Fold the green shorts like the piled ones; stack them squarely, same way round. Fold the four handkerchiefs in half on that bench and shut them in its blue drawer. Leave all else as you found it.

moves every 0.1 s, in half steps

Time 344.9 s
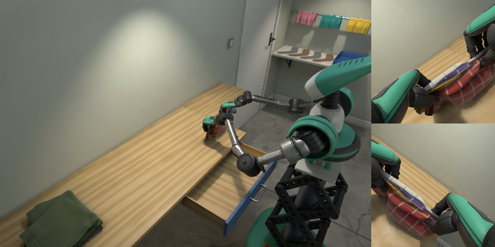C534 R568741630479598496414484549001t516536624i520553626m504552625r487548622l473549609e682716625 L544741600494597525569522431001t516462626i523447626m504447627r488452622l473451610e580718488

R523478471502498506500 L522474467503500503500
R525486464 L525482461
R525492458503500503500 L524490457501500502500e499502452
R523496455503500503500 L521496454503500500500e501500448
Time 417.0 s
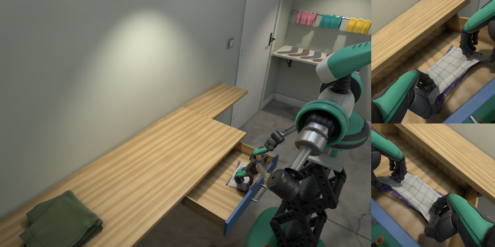C534 R617781559510597478411519541037t515521624i521573626m504573625r488573622l473575609e707717603 L592782526524597498566482428038t515480624i521427626m504427625r487426622l473425610e598691433

R505458506 L496458495
R506456508501500502500 L495458494503500503500
R505460509503500503500 L496462493506500508500
R506464511502500506500 L495466491510500512500
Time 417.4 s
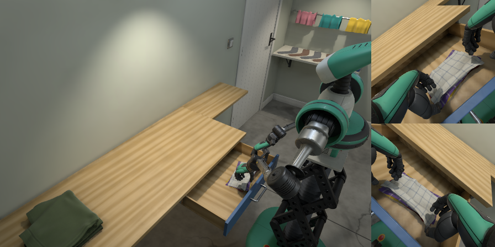C534 R618773560510597478411518542037t515521624i521573626m504573625r488573622l473575609e709716606 L591774524522597499567484427038t515480624i521427626m504427625r487426622l473425610e596685429

R506466516504502507500 L494468492513500515500
R507466521506502508500 L492468494514500517500
R505468525506502508500 L492470494514500517500
R503468526505500509500 L491472495514500517500
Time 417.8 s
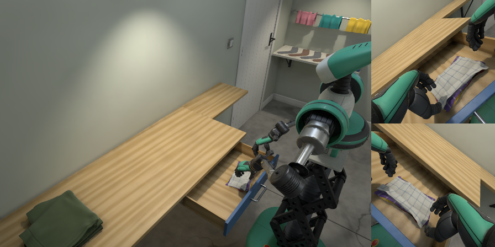C534 R619766565504598482411512543037t515521624i521573626m504573625r488573622l473575609e712713609 L589767523511599509568499427038t515480624i521427626m504427625r487426622l473425610e597679425

R504470530505500509500 L489472496514500517500
R504472533506502508500 L485474494514500517500
R504474536505502506500 L486476496513500515500
R504478536504502507500e515478524 L486480496511500514500
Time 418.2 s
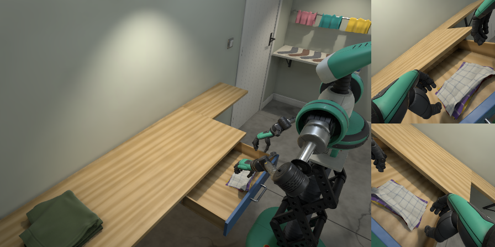C534 R620760571498599485410505544037t515521624i521573626m504573625r488573622l473575609e716710612 L586762522499598518567514427038t515480624i521427626m504427625r487426622l473425610e598674423

R502482534504502507500 L485484497511500514500
R500486526 L490488498509500511500
R500490518503500503500 L493492498506500508500
R500494510
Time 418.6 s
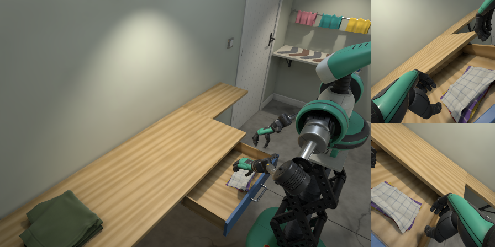C534 R620757577494599487411501545037t515521624i521573626m504573625r488573622l473575609e719707616 L584759522491596525565524428038t515480624i521427626m504427625r487426622l473425610e598671422

hold
hold
hold
R500500500 Lt504498501i500496500
Lt528485498i501477499m500487503r500495501l499499500
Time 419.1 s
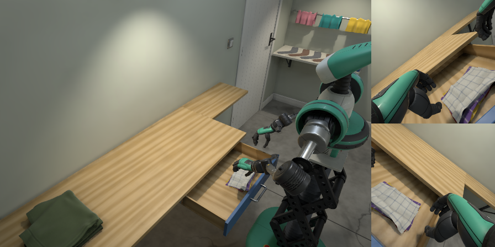C534 R620757578494599488411500545037t515521624i521573626m504573625r488573622l473575609e719706616 L583759522491596525565525429039t518479625i521424626m504426625r487426622l473425610e598671422

Lt548464486i503455491m500461502r498475501l496490498
Lt547446469i505446480m500442492r497455494l492476494
Lt520438457i505456475m501442478r496443480l490464485
Lt494450463i503476482m501464480r497456477l492466480
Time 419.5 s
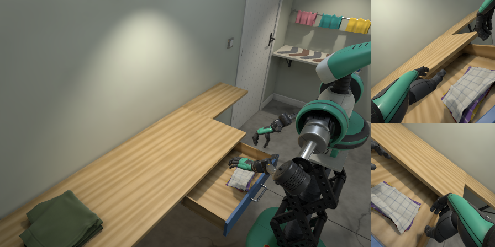C534 R620757578494599488411500545037t515521624i521573626m504573625r488573622l473575609e719706616 L583759522491596525565525429039t571417589i526364605m504361614r484371611l463394600e598671422

Lt485469476i501490490m501485489l496481486
Lt494490491i499500501m500498498
Lt497505504i493522518m499519511r500505504l500500501
Lt494521513i490555529m499571513r502545521l502519512
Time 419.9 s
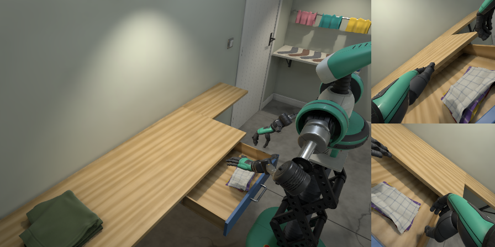C534 R620757578494599488411500545037t515521624i521573626m504573625r488573622l473575609e719706616 L583759522491596525565525429023t559399576i524364605m504358612r483358601l461381590e598671422

Lt483535513i493579522m501596480r505589503l510561509
Lt471543503i498567506m503574457r507589464l515576480
Lt472538497i501538497m502532455r505553446l512553459
Lt480525493i500511498l508519465
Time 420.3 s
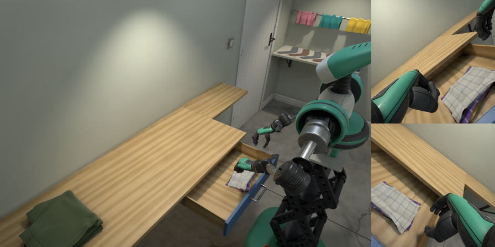C534 R620757578494599488411500545037t515521624i521573626m504573625r488573622l473575609e719706616 L584759522491596525565525429000t530449586i518450625m506456578r490459573l476461570e598671422

Lt490511495i500504499l503502484
Lt496503496i500502499m500500498l501500494
L497500503t497501498i500503499
R503498503 L492504506499500498500t498501499
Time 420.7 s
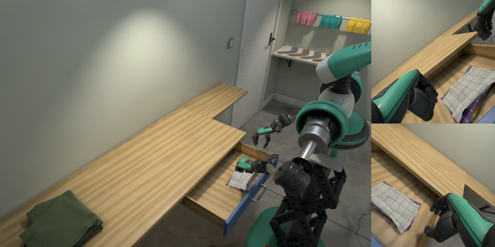C534 R620757578494599488411500545037t515521624i521573626m504573625r488573622l473575609e719706616 L583759522491596525565525429000t522456581i517452625m506456574r490460566l478461560e598671422

R505496506 L485508513496500498500
R506494511 L480512519495500497500
R507494515 L475518523493500498500
R510494518 L470522527493500498500
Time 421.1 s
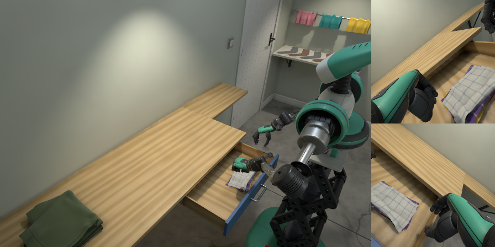C534 R621755580494599488411500545037t515521624i521573626m504573625r488573622l473575609e721705618 L579763526493598521566521428000t521456580i517452625m506456574r490460566l478461560e598677423

R512492521 L469526528492500496500
R512492524 L470526527492500496500
R512492524 L472528526490500498500
R513492525 L472532526490500498500
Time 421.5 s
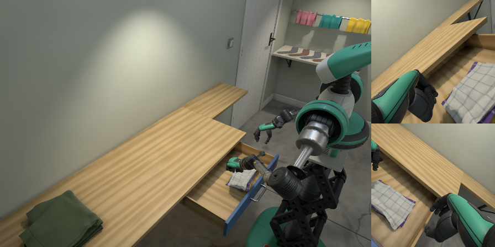C534 R624754585494599488411500545037t515521624i521573626m504573625r488573622l473575609e724701620 L573769532495599515566514426000t521456580i517452625m506456574r490460566l478461560e597686429

R513490528 L472534526492500496500
R511490530 L472536526493500495500
R513492531 L477538522492500494500
R514492535 L481538518491500495500
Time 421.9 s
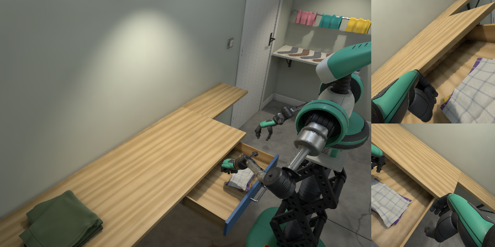C534 R626752591494599488411500545037t515521624i521573626m504573625r488573622l473575609e728696623 L568777536499600509566507425000t521456580i517452625m506456574r490460566l478461560e596693436

R515492537503502503500 L486536511493500498500
R516492538508504509500 L494536505
R515494537510506512500 L498534501e501514514
R514496535512506511500 L500530500
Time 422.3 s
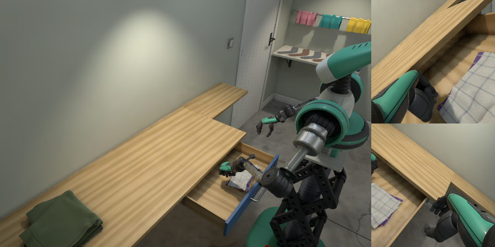C534 R629751598488599492412493547037t515521624i521573626m504573625r488573622l473575609e734690625 L566783538500600506566505425000t521456580i517452625m506456574r490460566l478461560e596697441

R511496532510506510500 L498524501
R508498525508504509500 L500518500
R504498515 L500510500
R502500506 L499504498
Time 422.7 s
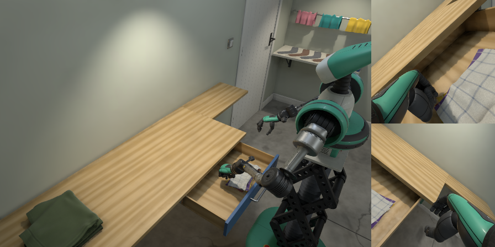C534 R630750604482598498414486548037t515521624i521573626m504573625r488573622l473575609e737686625 L566787538500600507566505425000t521456580i517452625m506456574r490460566l478461560e596699442

R501500502
hold
hold
L503502500
L504504499
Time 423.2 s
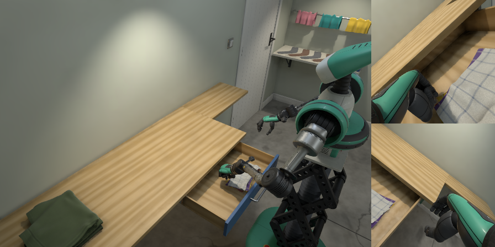C534 R630750604482598498414486549037t515521624i521573626m504573625r488573622l473575609e737686625 L566788538500600507566505425000t521456580i517452625m506456574r490460566l478461560e596699442

L504506499
L503506497
hold
hold
L500500500
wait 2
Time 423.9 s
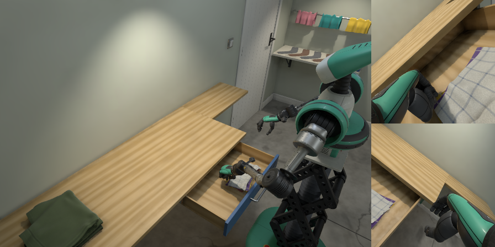C534 R630750604483598498414486549037t515521624i521573626m504573625r488573622l473575609e737686625 L567789537500600507566505425000t521456580i517452625m506456574r490460566l478461560e597700442

L500500500
L500502500
L502502499
L502502499
L502502499
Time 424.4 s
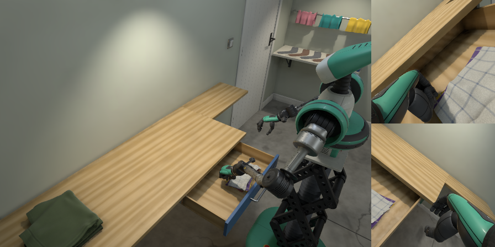C534 R630750604483598498414486549037t515521624i521573626m504573625r488573622l473575609e737686625 L567789537500600507566505425000t521456580i517452625m506456574r490460566l478461560e597700442

L500504500
hold
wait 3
L502500499
L502502499
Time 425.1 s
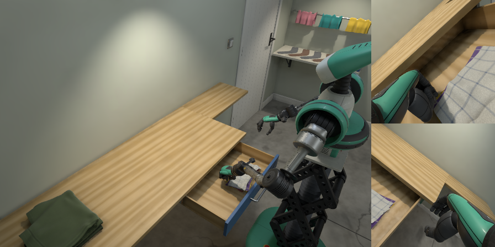C534 R630750604483598498414486549037t515521624i521573626m504573625r488573622l473575609e737686625 L567790537500600507566505425000t521456580i517452625m506456574r490460566l478461560e597700443

hold
L499504498
hold
L502502499
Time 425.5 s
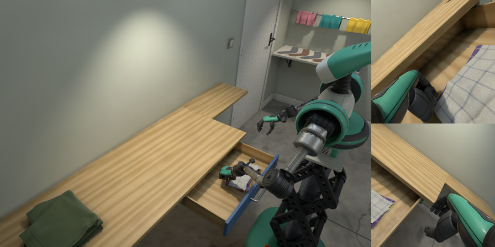C534 R630750604483598498414486549037t515521624i521573626m504573625r488573622l473575609e737686625 L567791537500600507566505425000t521456580i517452625m506456574r490460566l478461560e598701443

hold
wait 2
L500500500
L500502500
hold
